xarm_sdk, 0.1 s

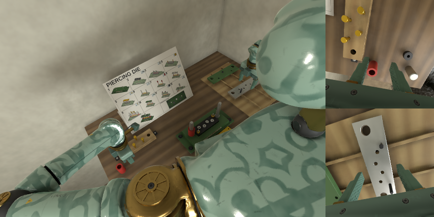R 514 -383 54, 0 1 -100, -98 -21 0, 72. L 329 334 100, 0 0 -100, -97 -26 0, 46. Base. Camera -12 215 779, 60 -12 -79, -33 -94 -12
right.set_servo_cartesian([513.5, -383.4, 53.6, -179.9, 0.3, -77.7])
right.set_gripper_position(554)
left.set_servo_cartesian([329.0, 334.5, 100.2, -179.9, 0.1, -75.1])
left.set_gripper_position(354)
base.move(0.0, 0.0, 0.0)

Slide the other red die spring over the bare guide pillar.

right.set_servo_cartesian([513.5, -383.5, 53.6, -179.9, 0.3, -77.7])
left.set_servo_cartesian([324.7, 377.3, 85.7, -179.9, 0.1, -75.1])
